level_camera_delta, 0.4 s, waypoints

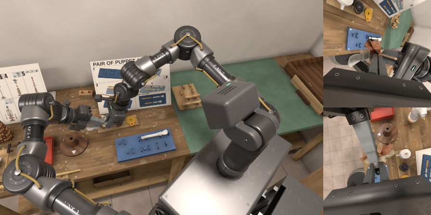R -194 818 523, -43 89 -16, -33 1 94, 13. L -219 793 513, 72 65 24, 61 -76 22, 2. Base. Camera 1047, 4 80 60, 100 -5 0

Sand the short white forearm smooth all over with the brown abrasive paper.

R501498501499500501487 L500501502500500500498 B500500500
